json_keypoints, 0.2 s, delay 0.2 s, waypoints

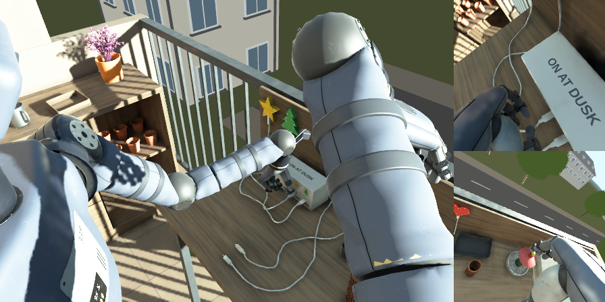R 538 0 1300, 0 0 -100, 100 0 0, 96, tips 15 -12 123, 21 106 124, 4 106 125, -13 107 122, -28 104 102. L 564 444 833, 25 -36 -90, 40 -81 44, 6, tips 18 -32 105, 18 -62 107, 7 -44 64, -10 -42 57, -22 -41 51. Base. Camera 275 -327 1638, 12 79 -61, 98 -21 -7
{"right": {"points": [538.3, -0.5, 1419.9, 480.1, -0.5, 1299.9, 596.1, -0.5, 1299.8], "thumb": [15.0, -12.0, 123.1], "index": [21.1, 105.6, 124.2], "middle": [4.0, 106.3, 125.3], "ring": [-12.5, 106.7, 121.6], "little": [-28.2, 104.4, 102.2]}, "left": {"points": [533.7, 487.2, 940.4, 569.0, 433.4, 838.3, 558.7, 454.1, 827.1], "thumb": [17.9, -32.2, 105.2], "index": [18.2, -61.6, 107.5], "middle": [6.6, -44.3, 64.2], "ring": [-10.4, -42.3, 57.0], "little": [-22.3, -41.3, 51.2]}, "base": [0.0, 0.0, 0.000]}

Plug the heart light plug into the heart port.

{"right": {"points": [538.0, -0.3, 1419.9, 479.9, -0.3, 1300.0, 595.9, -0.3, 1299.9]}, "left": {"points": [512.8, 476.6, 971.6, 554.2, 428.3, 868.9, 546.3, 452.0, 858.2], "thumb": [17.5, -31.1, 105.7], "index": [17.6, -63.6, 107.5], "middle": [6.6, -42.8, 71.4], "ring": [-10.4, -41.0, 62.5], "little": [-21.7, -39.8, 54.2]}, "base": [0.1, 0.0, 0.000]}
